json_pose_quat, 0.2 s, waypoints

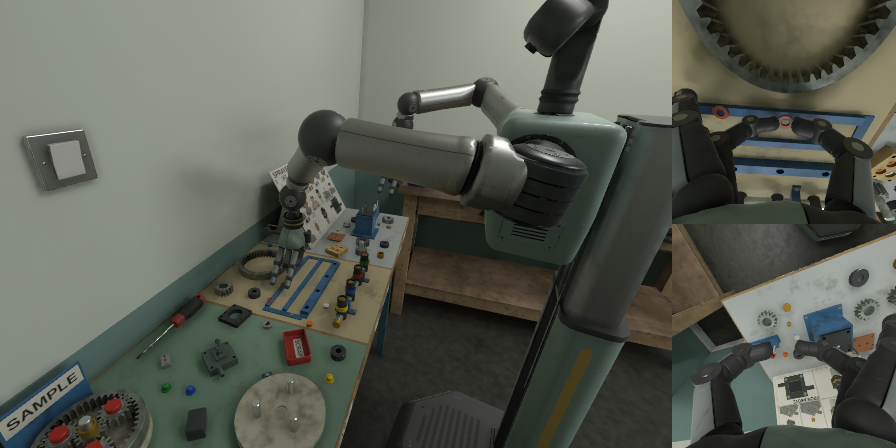R 471 -362 175, 0 -1 -100, 8 100 -1, 22, tips 0 -21 129, 23 102 129, 0 19 130, -23 102 129. L 617 117 18, 0 1 -100, 18 -98 -1, 12, tips 0 17 129, 23 -95 135, 0 -13 131, -23 -95 135. Base. Camera 120 790 553, 43 -80 -42, -88 -48 3
{"right": {"position": [0.471, -0.362, 0.175], "rotation": [0.001, -0.039, -0.999, 0.004], "gripper": 0.022, "thumb": [0.000, -0.021, 0.129], "index": [0.023, 0.102, 0.129], "middle": [0.000, 0.019, 0.130], "ring": [-0.023, 0.102, 0.129]}, "left": {"position": [0.617, 0.117, 0.018], "rotation": [0.007, -0.996, -0.089, 0.001], "gripper": 0.012, "thumb": [0.000, 0.017, 0.129], "index": [0.023, -0.095, 0.135], "middle": [0.000, -0.013, 0.131], "ring": [-0.023, -0.095, 0.135]}, "base": [0.000, 0.000, 0.000]}

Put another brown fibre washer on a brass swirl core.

{"left": {"position": [0.603, 0.115, 0.055], "rotation": [0.007, -0.996, -0.089, 0.002], "gripper": 0.008, "thumb": [0.000, 0.016, 0.129], "index": [0.023, -0.094, 0.135], "middle": [0.000, -0.011, 0.130], "ring": [-0.023, -0.097, 0.134]}, "base": [0.000, 0.001, 0.000]}
